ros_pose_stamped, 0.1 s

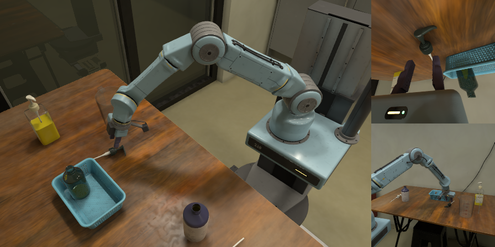R 577 -419 70, 34 -11 -94, 32 95 0, 39. Base. Camera 902 240 863, -51 -48 -71, -69 73 0
pose: {position: {x: 0.5772, y: -0.4195, z: 0.0699}, orientation: {x: 0.157, y: 0.971, z: -0.030, w: 0.178}}
gripper: {position: 0.0389}
base: {forward: 0.0000, left: 0.0000, turn_left: 0.000}

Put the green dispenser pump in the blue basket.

pose: {position: {x: 0.5821, y: -0.4203, z: 0.0579}, orientation: {x: 0.157, y: 0.971, z: -0.030, w: 0.178}}
base: {forward: 0.0000, left: 0.0001, turn_left: 0.000}
